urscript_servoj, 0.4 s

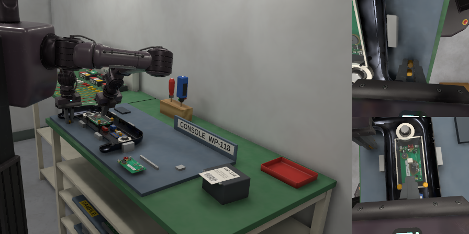R joints 81 73 -100 128 -45 -12 83, 423 -163 88, 30 41 -86, 80 -60 0, 0. L joints 93 12 -114 100 -66 -2 51, 403 9 29, 0 0 -100, -80 59 0, 12. Torso joints 773. Base. Camera -1027 -919 664, 90 26 -34, 29 -96 4
servoj([1.4140, 1.2753, -1.7533, 2.2267, -0.7850, -0.2033, 1.4416]) # right
rq_move(255) # right
servoj([1.6222, 0.2090, -1.9956, 1.7441, -1.1550, -0.0279, 0.8847]) # left
rq_move(228) # left
set_torso([0.773])
set_base([0.000, 0.000, 0.0000])

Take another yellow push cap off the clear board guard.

servoj([1.3596, 1.5476, -1.7731, 2.3108, -0.7385, -0.1350, 1.2479]) # right
servoj([1.6194, 0.2100, -1.9984, 1.7371, -1.1504, -0.0279, 0.8773]) # left
rq_move(255) # left
set_base([0.000, 0.000, -0.0004])
